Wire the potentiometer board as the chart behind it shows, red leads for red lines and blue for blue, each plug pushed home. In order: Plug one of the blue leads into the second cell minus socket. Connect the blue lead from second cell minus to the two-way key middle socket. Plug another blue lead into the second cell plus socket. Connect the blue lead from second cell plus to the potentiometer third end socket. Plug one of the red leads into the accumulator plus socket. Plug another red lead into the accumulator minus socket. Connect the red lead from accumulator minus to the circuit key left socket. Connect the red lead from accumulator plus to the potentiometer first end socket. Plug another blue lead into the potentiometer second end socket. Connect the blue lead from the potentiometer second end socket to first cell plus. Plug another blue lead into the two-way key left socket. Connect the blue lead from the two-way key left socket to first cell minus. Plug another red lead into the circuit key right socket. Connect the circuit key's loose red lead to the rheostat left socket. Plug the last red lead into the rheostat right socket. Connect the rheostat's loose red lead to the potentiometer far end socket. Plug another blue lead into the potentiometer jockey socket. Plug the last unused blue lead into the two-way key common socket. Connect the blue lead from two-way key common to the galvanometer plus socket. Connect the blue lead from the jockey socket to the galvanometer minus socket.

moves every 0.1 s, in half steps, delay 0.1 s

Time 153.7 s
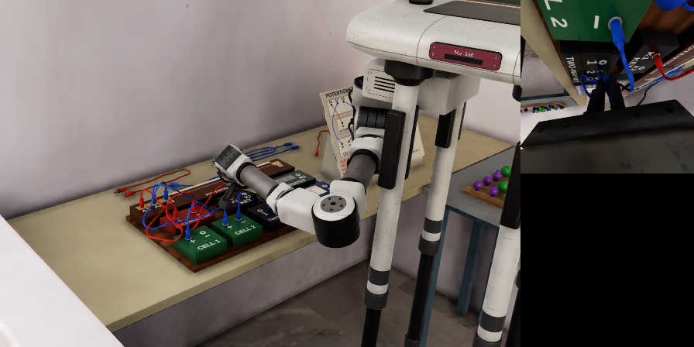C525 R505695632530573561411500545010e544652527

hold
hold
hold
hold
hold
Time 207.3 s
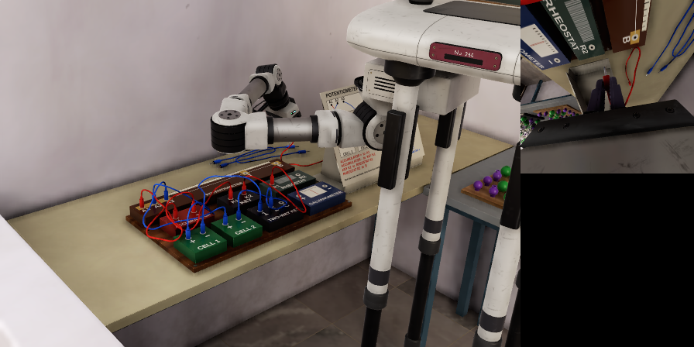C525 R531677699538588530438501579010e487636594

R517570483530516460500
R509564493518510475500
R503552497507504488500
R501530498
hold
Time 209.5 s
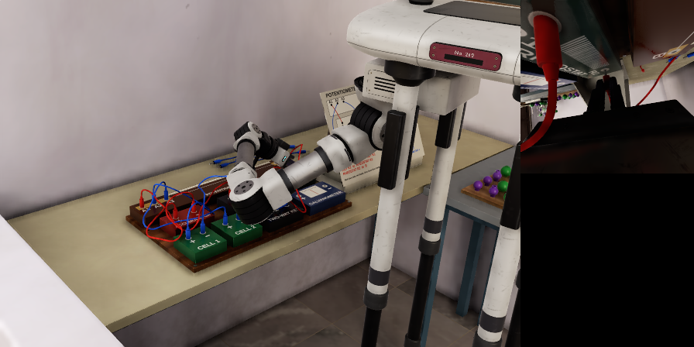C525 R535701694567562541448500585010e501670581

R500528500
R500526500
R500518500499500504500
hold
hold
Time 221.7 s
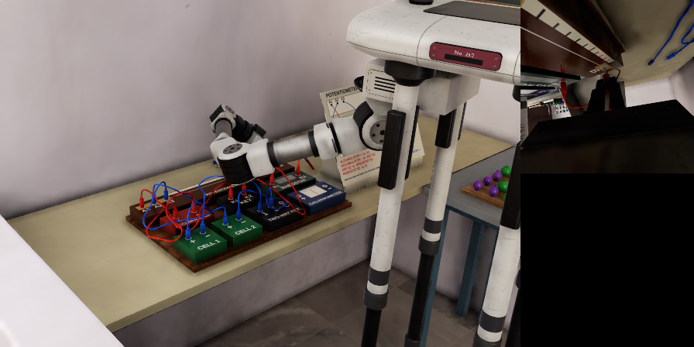C525 R518699716572564527465500594010e491660612

R500530500
R500530500
R500526500
R500518500
hold
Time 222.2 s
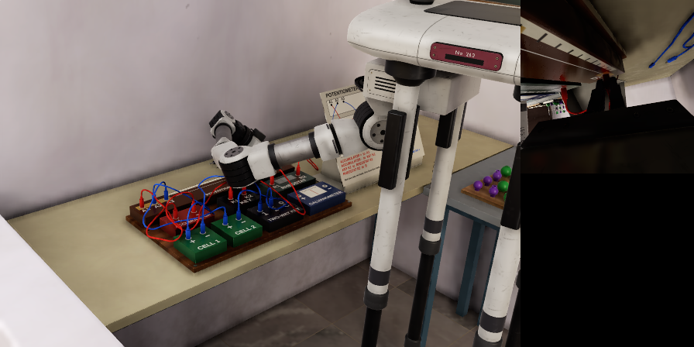C525 R518702716573563528465499594010e492662612

hold
R500510500
R500504500497500503513
R500502500
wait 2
R496496499
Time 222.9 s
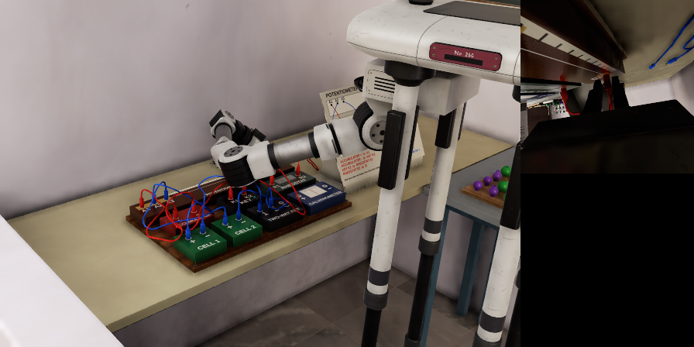C525 R518703716572563527465500594023e492661612

R476478491
R451458484
R442438484499504504500
R449434489497512507500
R471450504495532519500
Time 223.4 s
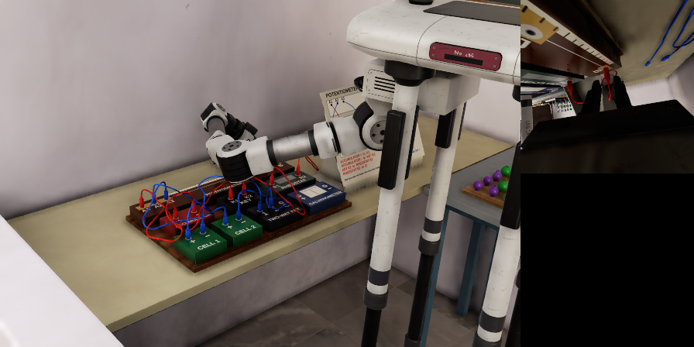C525 R511697714572564527465500594023e490656611

R493476519495550530500
R508490531497560537500
R510496536498560540519
R514496542504560540500
R517498547509560538500
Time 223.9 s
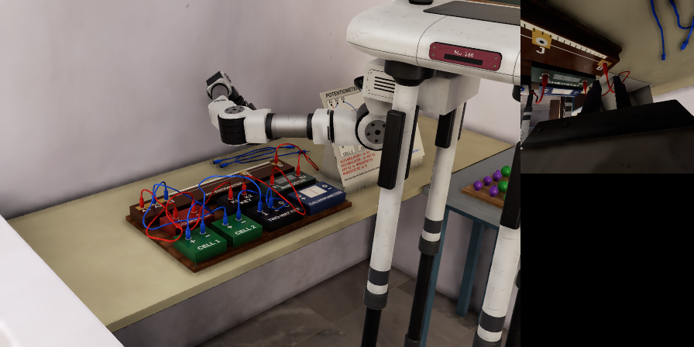C525 R507687718556582496508500600023e490639632

R519500552512560537500
R519502556516560536500
R522504562521560534500
R525506565525560531500
R528508568526560527500
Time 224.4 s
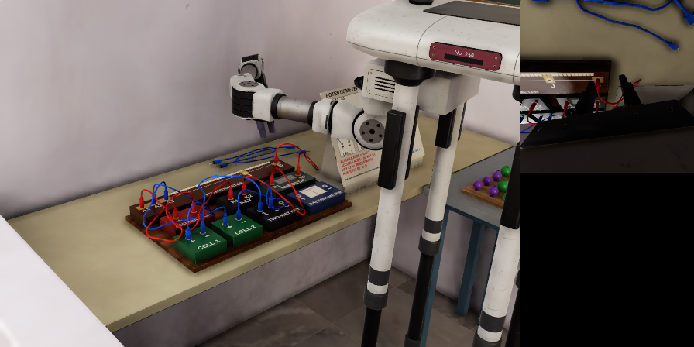C525 R511687733520597485560500580042e497629651

R528508568529558524500
R528510568533558519500
R527514566537560516500
R527516564538560512500
R528518562540560509500
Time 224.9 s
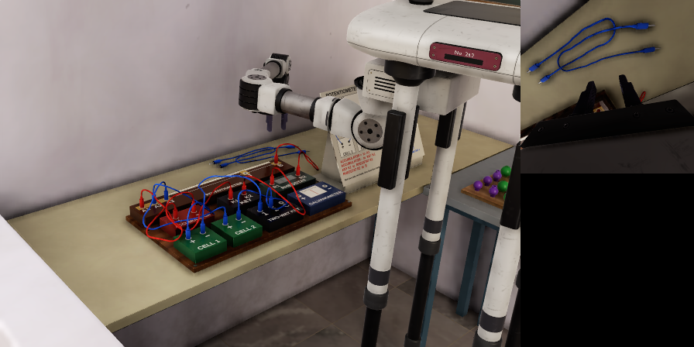C525 R518689749498600505591500541042e501627658

R525518559539558504500
R523520553540558500500
R521520546540560496500
R519522539540560491500
R515524534538558484500
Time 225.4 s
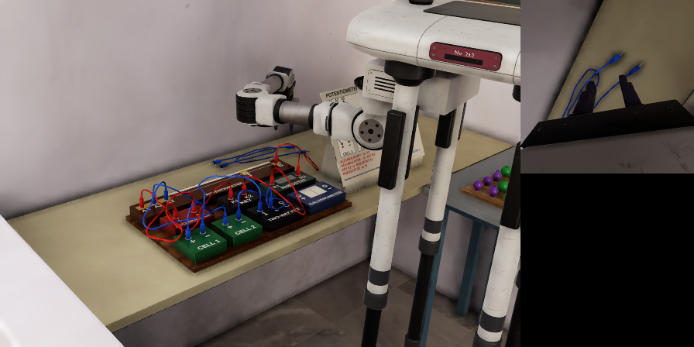C525 R525694766508591542598500480042e499637654

R511524528534556483500
R507520520528546483500
R506516513522536487500
R503514508518532487500
R504516506515530489500
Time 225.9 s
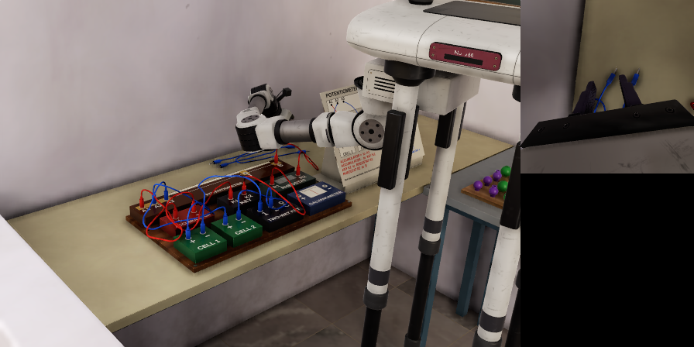C525 R528700772539575553581499441042e501655651

R502526505512524490500
R504534506507516492500
R501524503503508497500
hold
R498500499500500500500
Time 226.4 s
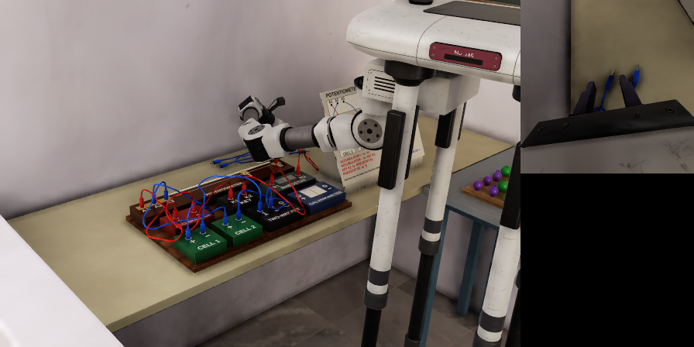C525 R530706774557565549566499425042e507663655

hold
hold
hold
hold
R510512508499504502485
R518524515499508502500
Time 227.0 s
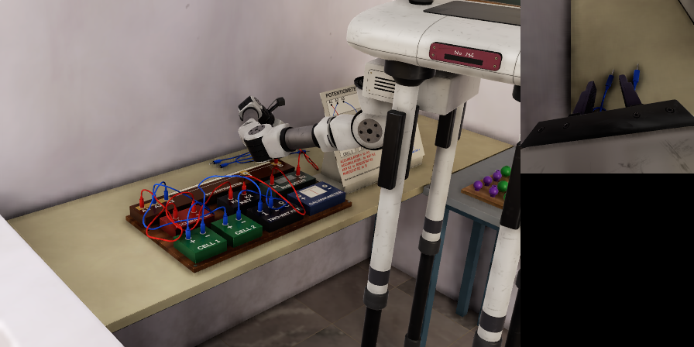C525 R530706774557565549566500424042e507663655

R520530516499508502500
R513532511499508502500
R508528507
R505524504499502502500
R501518503
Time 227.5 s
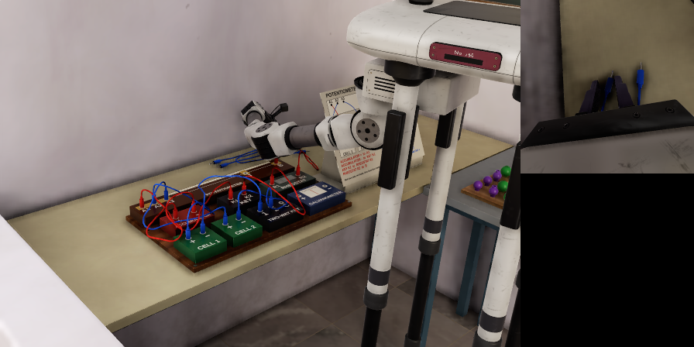C525 R533713777560566545560500420027e513664662

R500510500
R500504500
hold
R500504500500500500473
hold
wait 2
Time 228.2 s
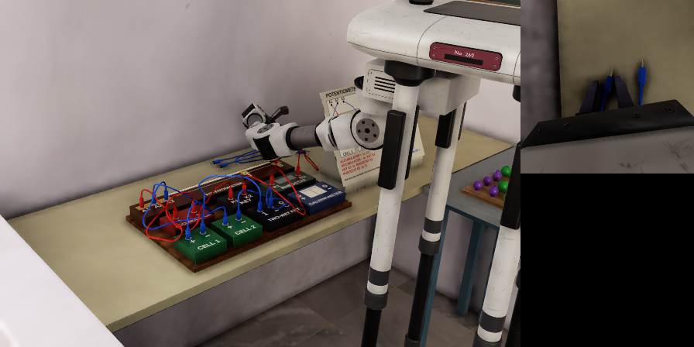C525 R533715777559567545560501420027e514665662

hold
hold
hold
hold
R501474498497500501500
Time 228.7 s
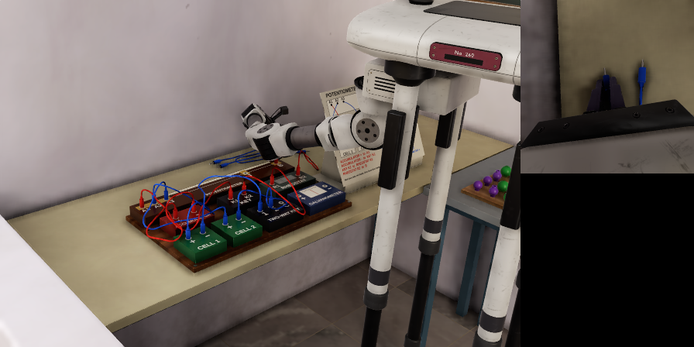C525 R533715777559567545560501420010e514665662

R498442495496504505500
R493414485490512515500
R488408470481520527500
R482408457478522535500
R476412446478524536500
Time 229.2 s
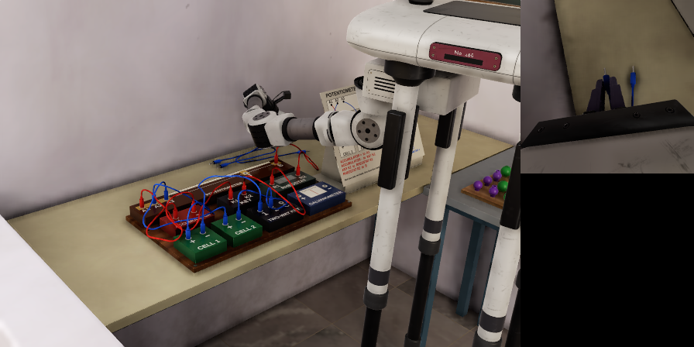C525 R532700774554576535554501416010e509653663

R468422432480524535500
R465428423483524534500
R462440415485522535500
R459448410485522535500
R455458404487520534500
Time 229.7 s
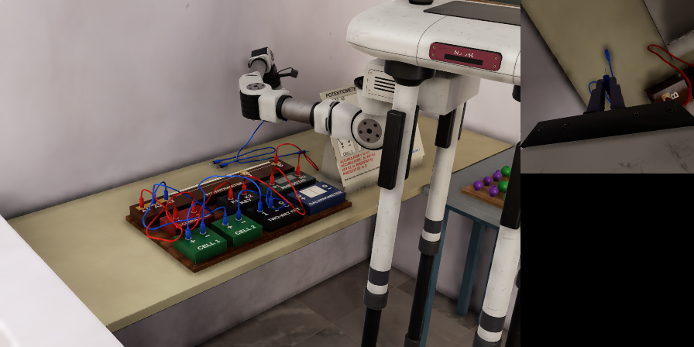C525 R523680756531594513536501407010e501632658

R452466401489520534500
R451478398489520534500
R452486396491522535500
R451496398493522536500e473468419
R451506398494522538500e477472419
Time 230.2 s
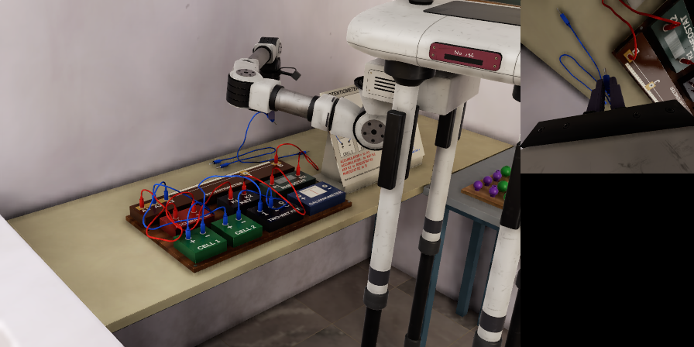C525 R511672730500600501518501402010e493618641

R452518401495522541500
R453528403497524542500
R456542413500526545500
R460554425501526549500
R472564444505526549500
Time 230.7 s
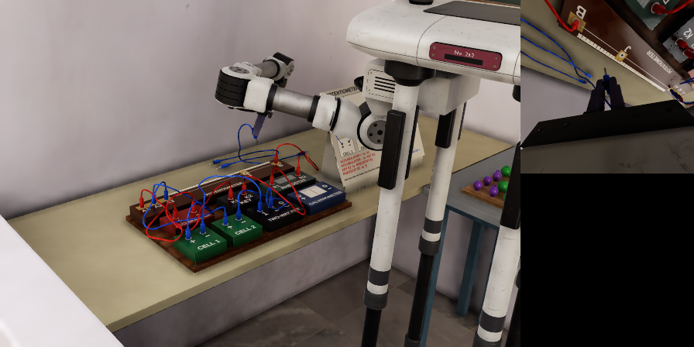C525 R499677704463593502496501400010e488611619

R482568463506526545500e497512486
R491560479504518529500
R497548492502508511500
R498528499
R500510500
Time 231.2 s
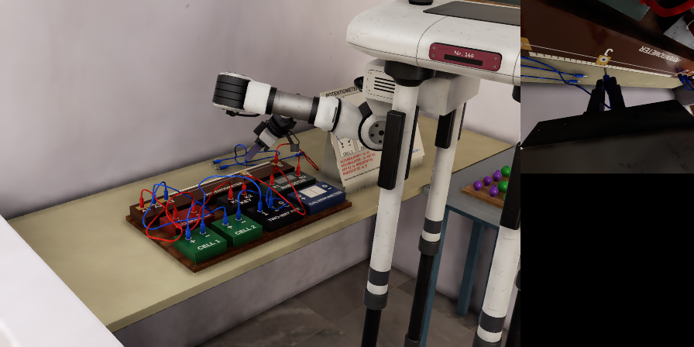C525 R494692695438577514478500403010e488614615

hold
hold
hold
hold
hold
